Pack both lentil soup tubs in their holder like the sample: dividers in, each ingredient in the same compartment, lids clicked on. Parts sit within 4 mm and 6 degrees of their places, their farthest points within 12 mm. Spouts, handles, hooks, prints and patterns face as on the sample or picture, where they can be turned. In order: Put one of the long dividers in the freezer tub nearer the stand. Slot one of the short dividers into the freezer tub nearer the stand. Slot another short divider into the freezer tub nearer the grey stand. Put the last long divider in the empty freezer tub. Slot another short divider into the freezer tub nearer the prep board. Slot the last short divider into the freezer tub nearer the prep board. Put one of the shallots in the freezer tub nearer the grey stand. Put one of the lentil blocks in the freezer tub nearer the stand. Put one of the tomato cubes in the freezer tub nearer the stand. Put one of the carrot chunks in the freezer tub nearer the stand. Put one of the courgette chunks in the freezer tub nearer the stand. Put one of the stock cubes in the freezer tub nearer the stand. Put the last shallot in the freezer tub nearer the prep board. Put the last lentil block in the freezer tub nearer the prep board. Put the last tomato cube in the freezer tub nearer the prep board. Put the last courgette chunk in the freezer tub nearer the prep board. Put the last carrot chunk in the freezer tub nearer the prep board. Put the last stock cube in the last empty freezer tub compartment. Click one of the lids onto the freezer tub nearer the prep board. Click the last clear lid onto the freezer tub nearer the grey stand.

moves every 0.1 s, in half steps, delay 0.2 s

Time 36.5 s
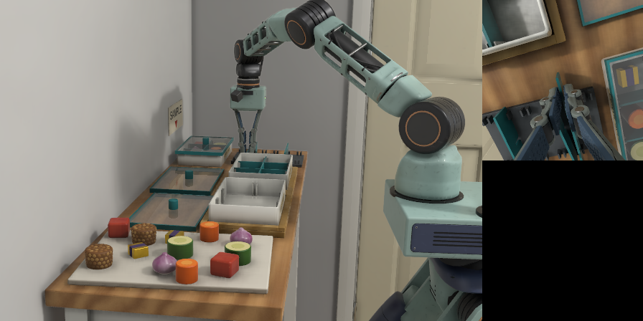C514 R505600699500600500401500514006e539508620

hold
hold
hold
R500490500
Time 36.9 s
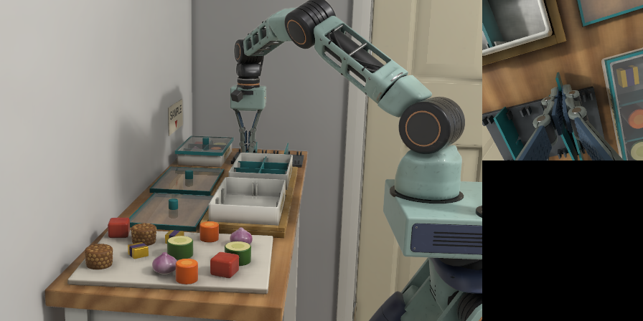C514 R505600699500600500401501514002e539508620

R500476500
R500456500
R499440496
R500430470
R499434440
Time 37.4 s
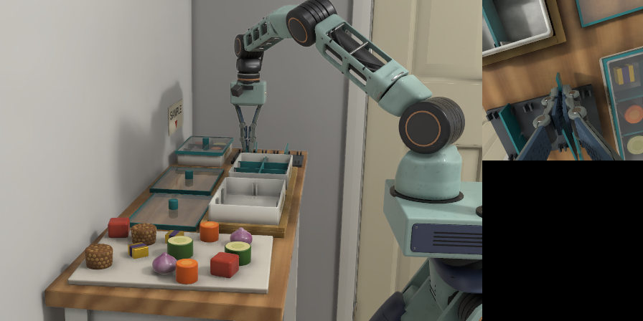C514 R505595699500600500401500514002e540507620

R499458413
R498486396
R498500388502500499500
R499502387
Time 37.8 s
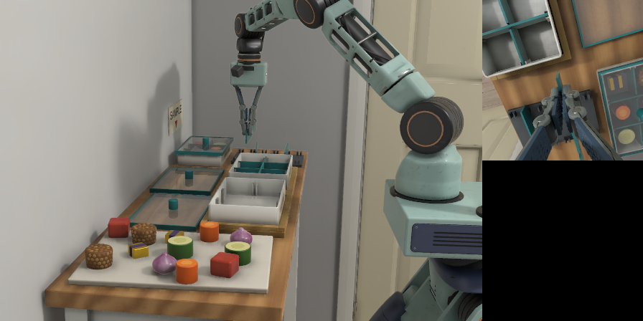C514 R505582687500600500401500514002e543495609

R500502389e526458425
R499502390
R498500388
R499500390
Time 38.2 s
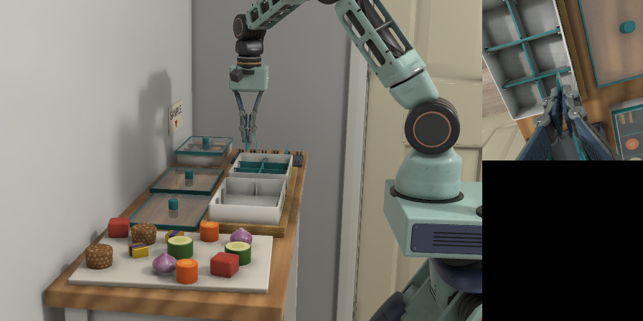C514 R505582659500600502401499514002e551481587

R499502390499500498500
R499502390
R498502388502498499500
R498500388
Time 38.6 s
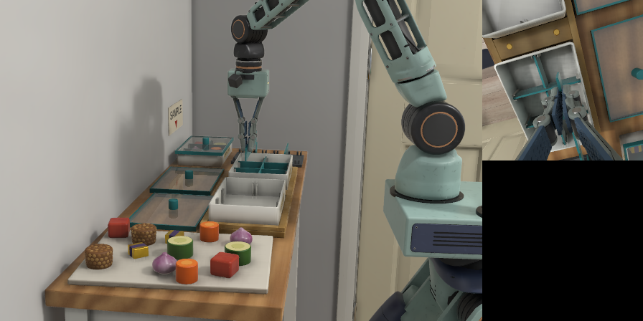C514 R504583635500600502401500514002e561474575

R499500387
R500502389
R499502390
R499502390
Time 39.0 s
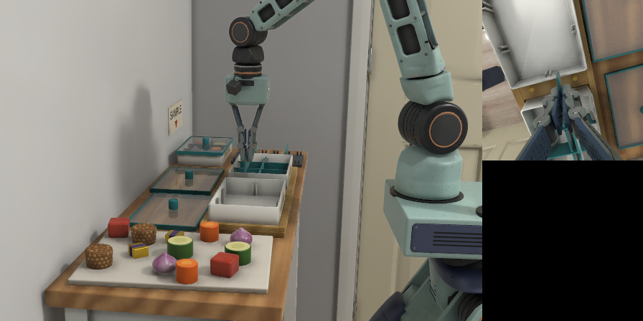C514 R504583613500600503401500513002e570471571

R498502388500500500500
R499502390
R500502392500500497500
R499504400
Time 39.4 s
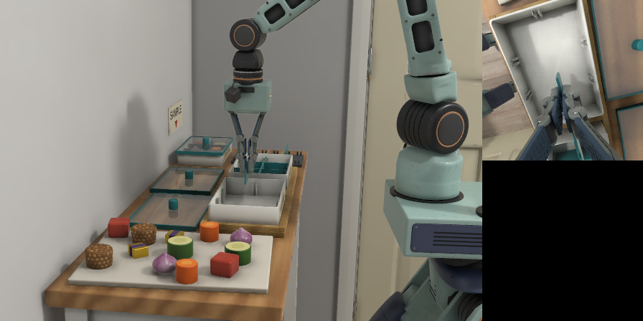C514 R503583588500600504401499513002e577469568

R497510424
R499512456498500501500
R500508480
hold
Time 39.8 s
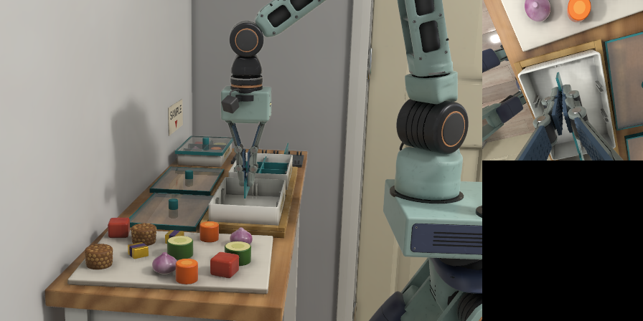C514 R503584567501600505401501513002e577469564

hold
hold
R496504498503500500500
R492506493504500499500
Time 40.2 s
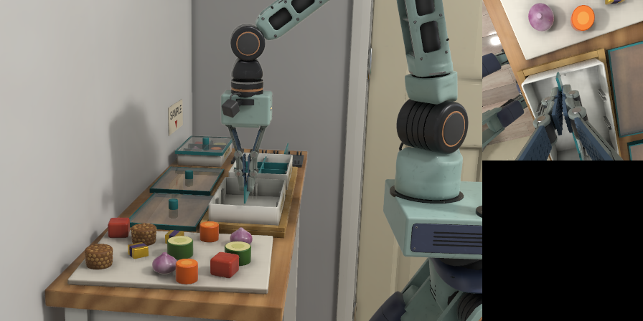C514 R503586565501600504401500513002e577469563

R494510495
R497510500
R500508500
R500510500
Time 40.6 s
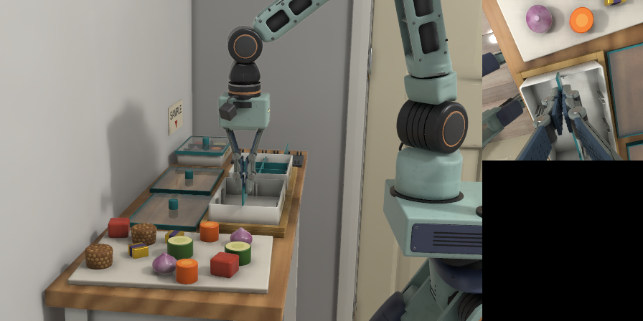C514 R502587564501600506401500513002e575470561

R500510497
R499512496
hold
R499516496500500500500
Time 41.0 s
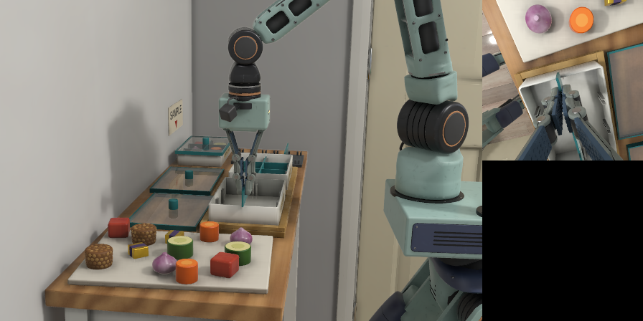C514 R502587564501600505401500513002e575470561

R500518497497500500500
R499520498494500499500
R501530502494500499500
R502540503496500501500
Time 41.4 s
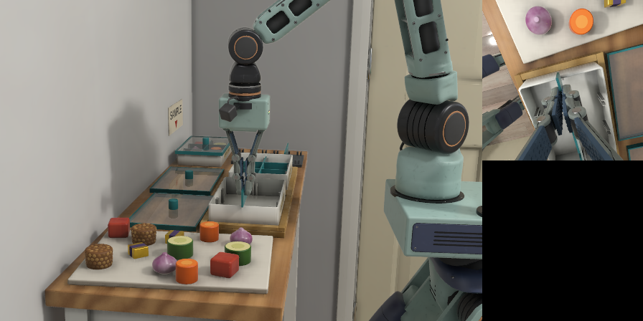C514 R501587563500600503401500513002e575470562

R502548503
R503558500
R502564499e464514470
R502568496
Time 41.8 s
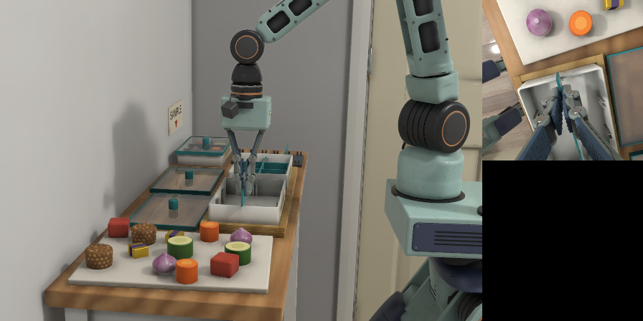C514 R502588564498600498401499513003e575470563

R492504499500500500500
R494504499500500500500
hold
hold
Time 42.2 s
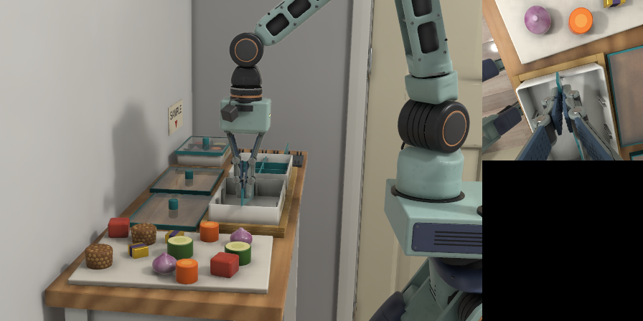C514 R501589565498600499401499513003e575470562

hold
R503502500
hold
R503498500502500499500
R503488498505500496500
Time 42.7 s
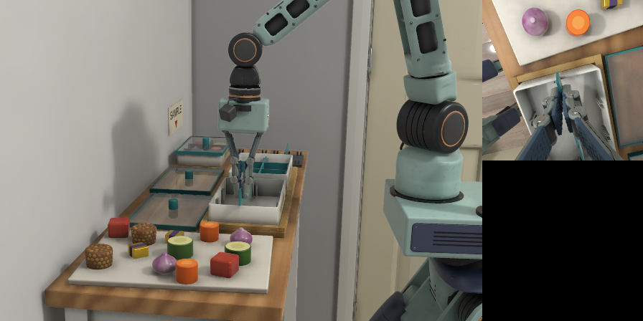C514 R501589564498600499401498513003e575470562

R505480496508500497500
R506482495509500495500
R505488496508500497500
R502494499
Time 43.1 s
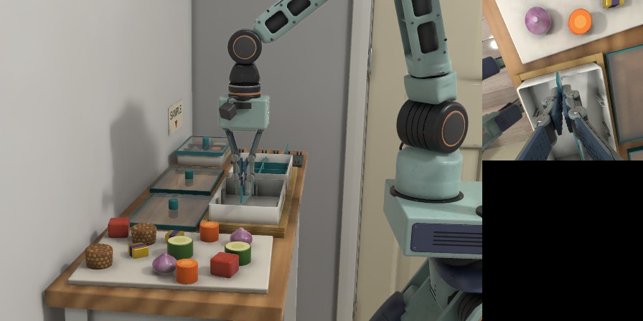C514 R501587564500600502401500513003e576470562

R502498499502500499500
R500500500
hold
R500500500503500500500
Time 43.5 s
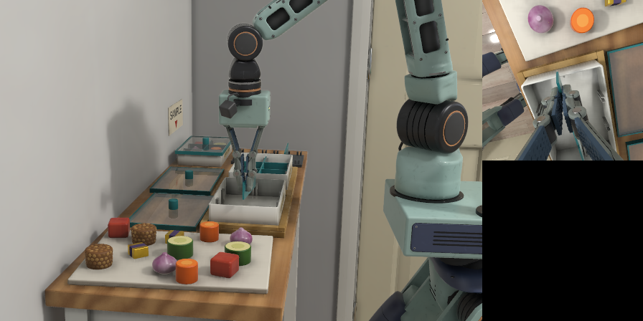C514 R502585564502600506401501513003e576470562

R500500500506500501500
R499502498510500500500
R500504497513500497500
R500504497515500496500
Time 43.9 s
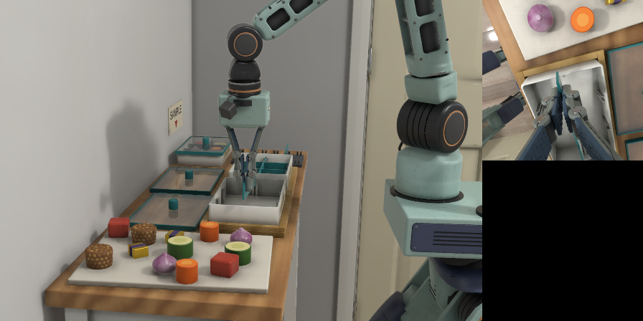C514 R502585563502600508401501513003e576470561

R500504497516500498500
R500504497514500499500
R499502498512500499500
R499502498509500498500
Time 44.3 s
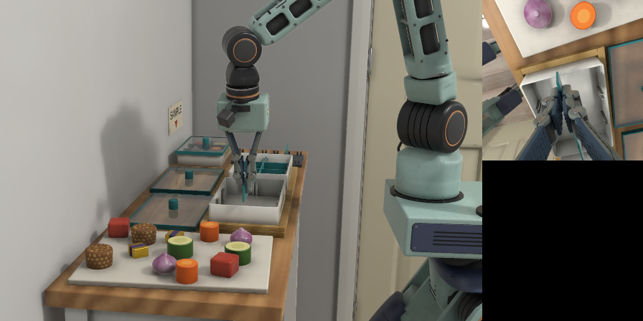C514 R502586563503598519401501513003e574471557

R500500500
hold
hold
hold
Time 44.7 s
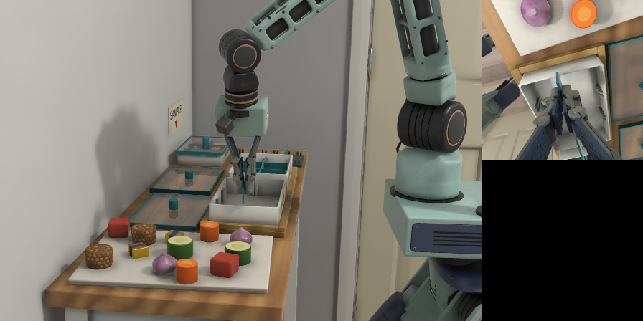C514 R502586562504597525401501513003e573472555

R500506493
R499510488
R498510491
R498510497
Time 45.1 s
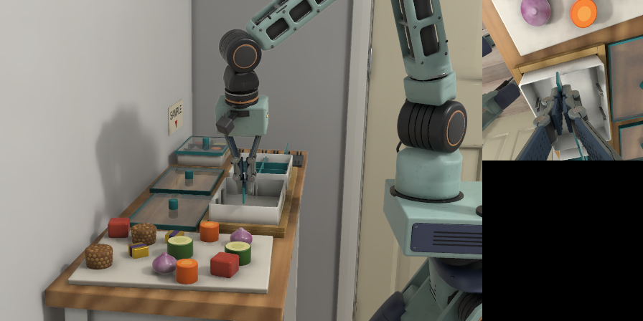C514 R502587562504597525401501513003e573472554

R500510500
R500508500
R500510497
R499510496
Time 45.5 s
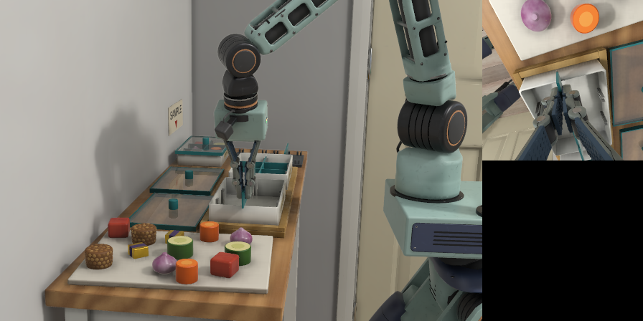C514 R502588561504597525401501513003e571472553

R499512496
R500514497
R500516497496500501500
R500520497493500500500
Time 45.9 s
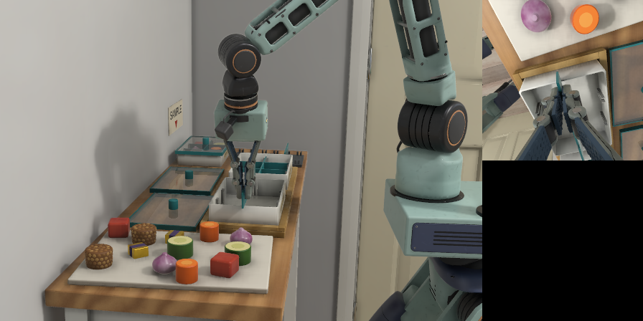C514 R502588561504597525401501513003e571473553

R501528502493500500500
R501538502494500499500
R501550502
R501560502500500497500
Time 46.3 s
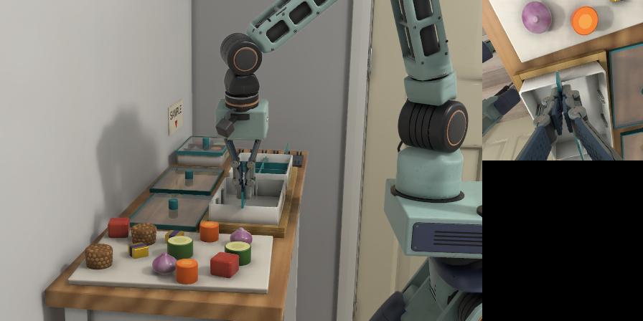C514 R502588561503598521401500513003e572472555

R502570503
R493502498500500500500
hold
hold
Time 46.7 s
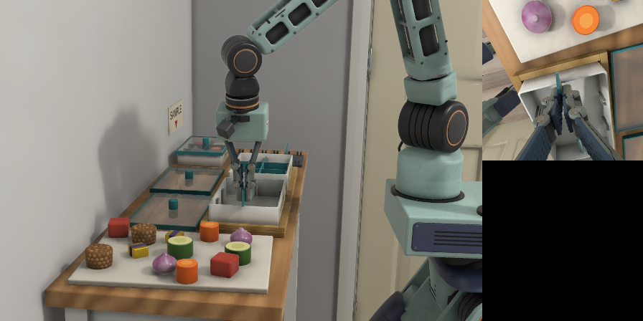C514 R502590561503598520401500513003e571472555

hold
hold
R501502502493500500500
R501502502486500501500
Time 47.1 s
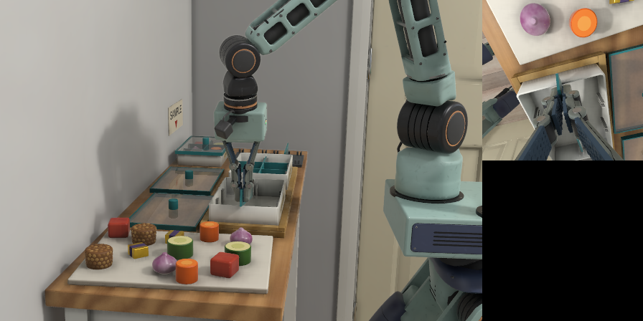C514 R501590561503598520401500513003e571472555

R501500502475500504500
R500500503466502506500
R500500503461502505500
R500502503461500505500
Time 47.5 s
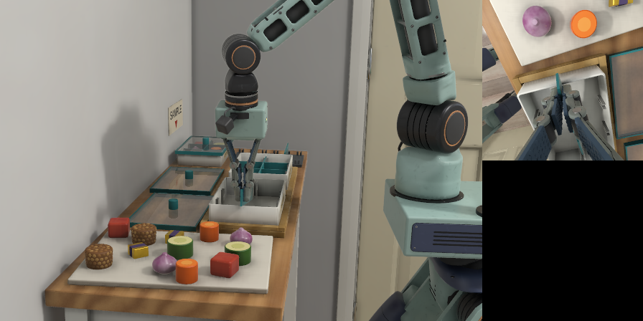C514 R501590561502599511401500513003e573471558

R500502500470500503500
R500502500480500503500
R499502498488500501500
R502502499496500501500
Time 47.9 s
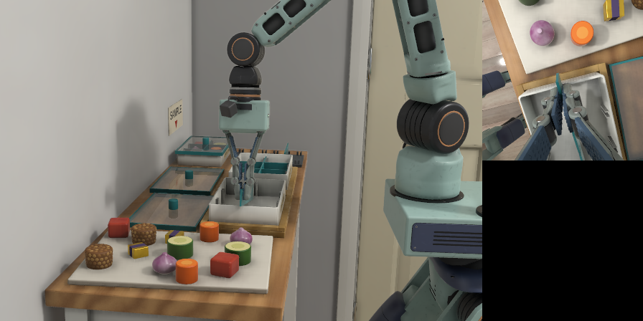C514 R501590562498599485401500513003e574470565

R501500502502500499500
R502496503507500500500
R502490509519500498500
R504488512525500496500
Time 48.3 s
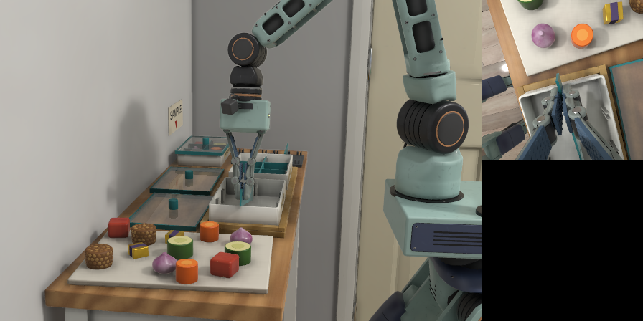C514 R501590562498598482401500513003e574470565

R504492512528500496500
R503498513528500496500
R502498509520500497500
R499500506513500497500
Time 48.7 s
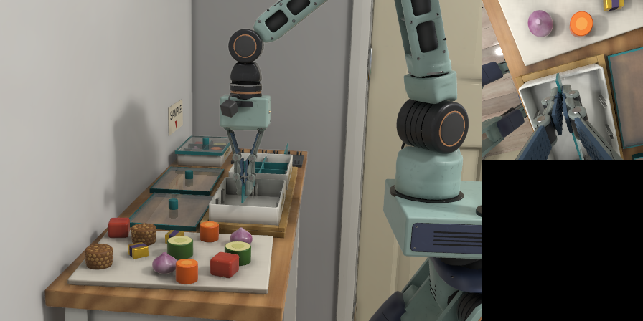C514 R502588564500600498401500514003e576470564

hold
R501500502503500500500
hold
R500500500
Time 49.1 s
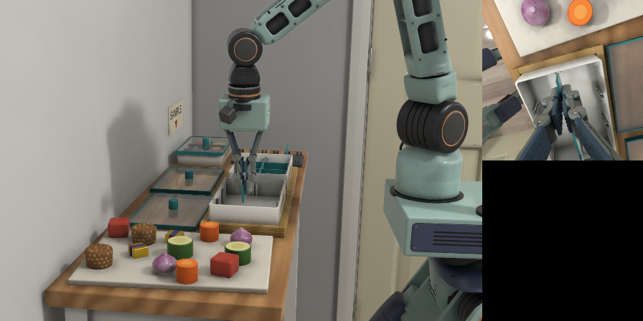C514 R502587566501600509401500514003e575470561

R500502500
R501504502
R504508505500498500500
R502510503
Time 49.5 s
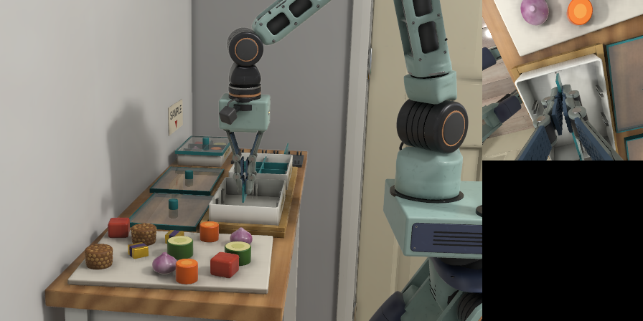C514 R502587566501599510401500514003e575470561

R501510502
R500510500
R500508500
R499506498
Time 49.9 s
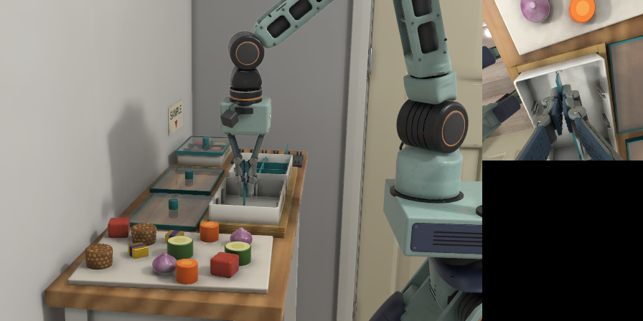C514 R503589567501599510401500513003e574470561

R499504496
R499502496
R500502497
R500504500496500501500
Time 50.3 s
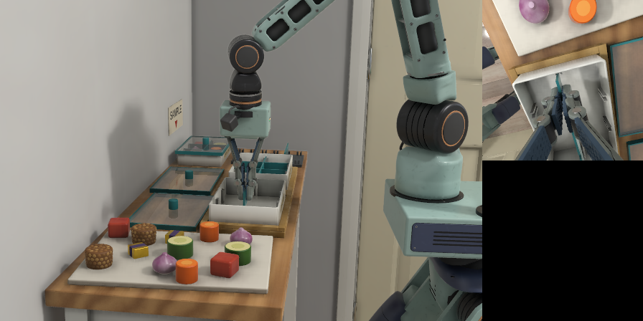C514 R502591566501599510401500513003e573470561

R500506503493500500500
R501514504493500500500
R501522504496500501500
R500524503
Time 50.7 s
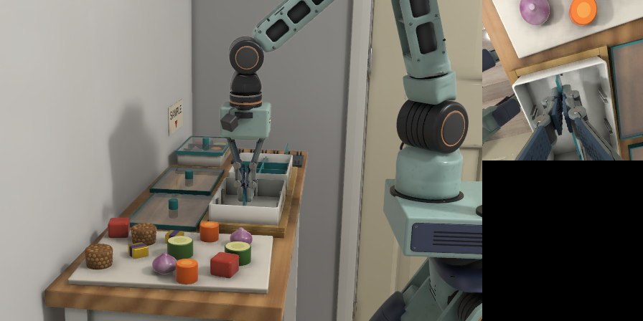C514 R502592566501600507401500513003e573471561

R501524502498500501500
R501526502
R501522502
R500514500
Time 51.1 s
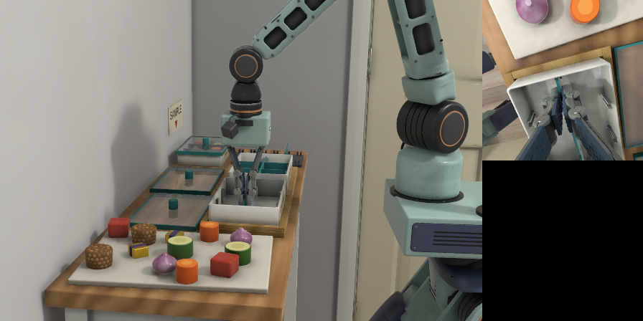C514 R502597567500600505401500513003e570471560

hold
hold
R500504500500500500510
R500504500500500500507
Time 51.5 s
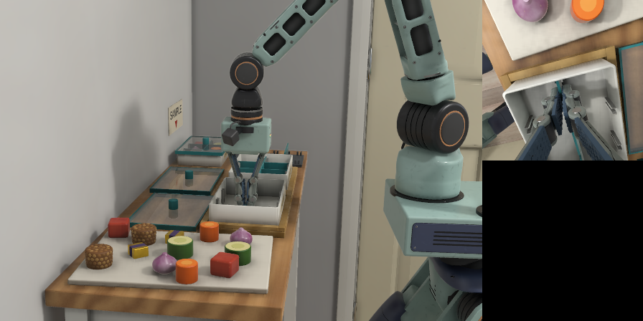C514 R503599567500600505401500513003e569472560

hold
hold
R500492500
R500482500
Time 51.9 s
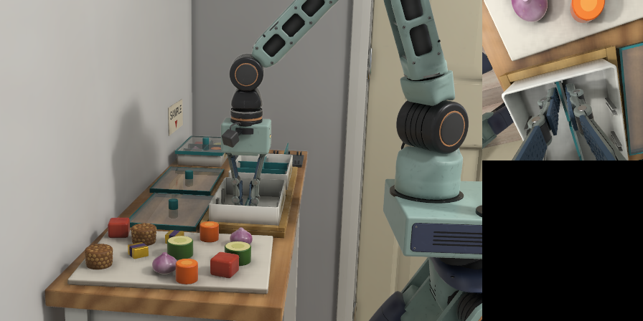C514 R503600567500600505401500513013e568472560

R499466498
R500446500
R501440522
R502452559499498498500
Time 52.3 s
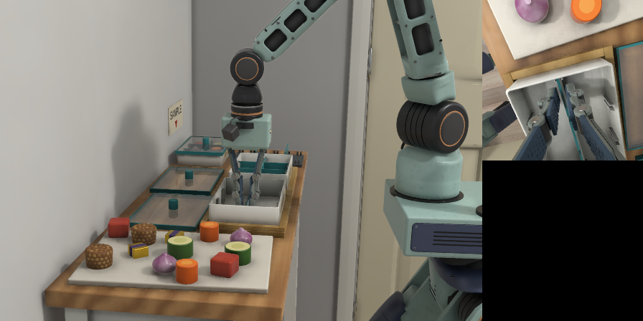C514 R503596567500600504401499513013e571471561

R503472589
R505490602
R506500604500498500500
R507504608
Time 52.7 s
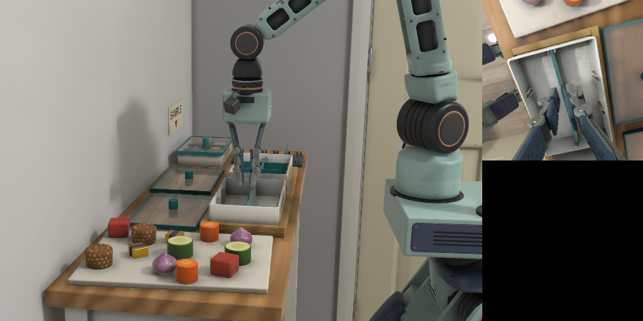C514 R503586578500600504401500512013e577469566

R506504606500498500500
R506502606
R506502606500498500500
R506502606
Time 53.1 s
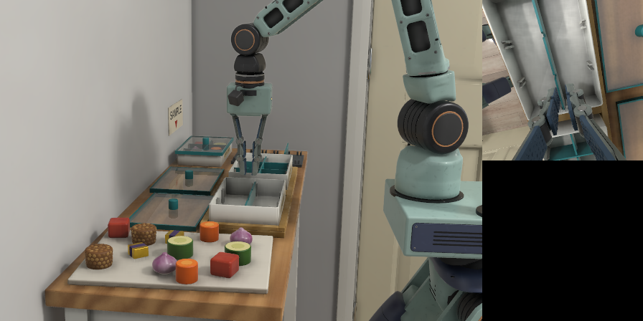C514 R505586605501600503401500511013e571470571

R506502606501498502500
R506502606
R506504606500498500500
R504504608e449526539
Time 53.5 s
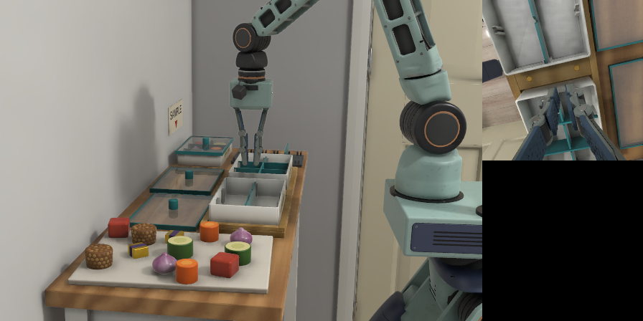C514 R506586628500600502400500509013e563474577

R506502606e453528544
R506502606501498502500e461530550
R506502606
R507504608500498500500
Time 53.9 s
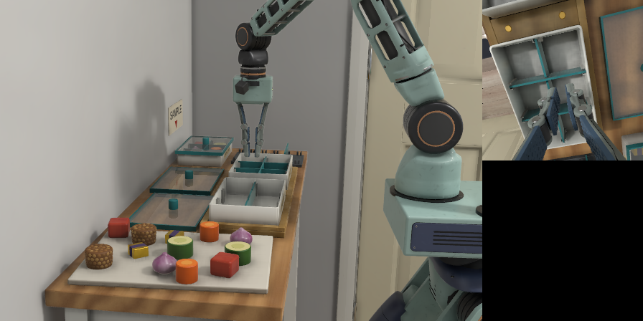C514 R508587649501600502400501508013e554478585

R506502606
R507502608501498502500
R506502606500498503500
R506504606
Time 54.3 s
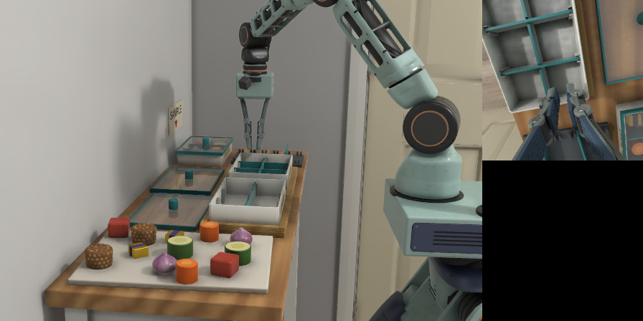C514 R509587673501600501400501507013e547487599

R506504606
R506502606501498502500
R505502605
R506506599501498502500
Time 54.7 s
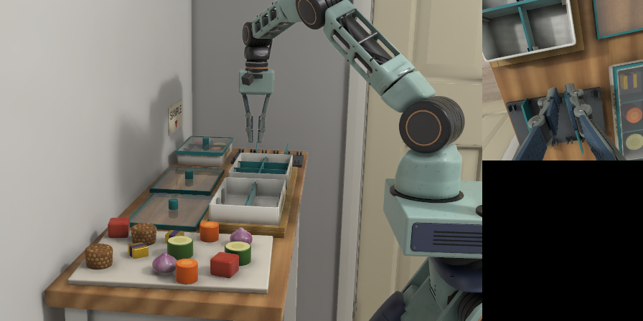C514 R511588696500600500400500506013e544499617

R503510583
R503516556
R500516530
R499508511
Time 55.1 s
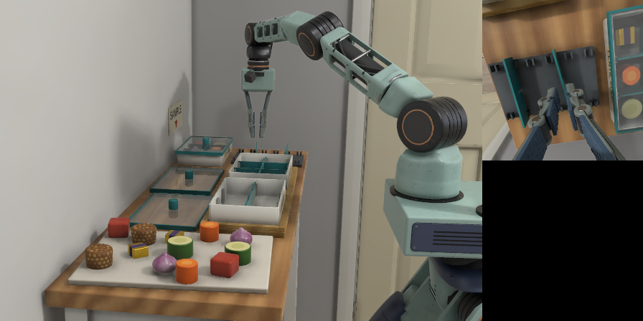C514 R512590719500600499400500505013e548522640

R498500504
R498498501500500500500
hold
hold
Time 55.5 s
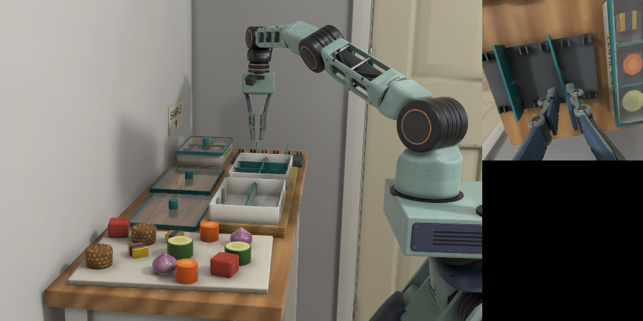C514 R512592721500600500400500504013e549524641

R500514497
R501528494
R499532496
R499528498
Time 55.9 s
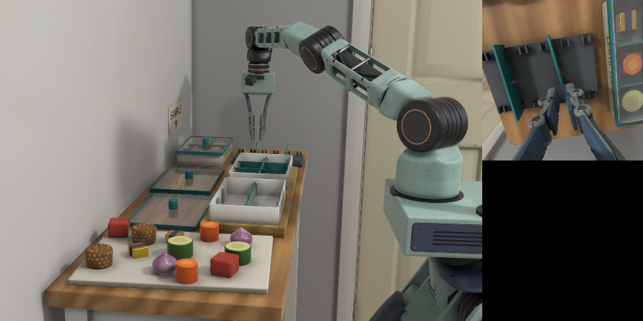C514 R512593721500600500400500504013e549524641

R500524500
R500518500
R500510500
hold
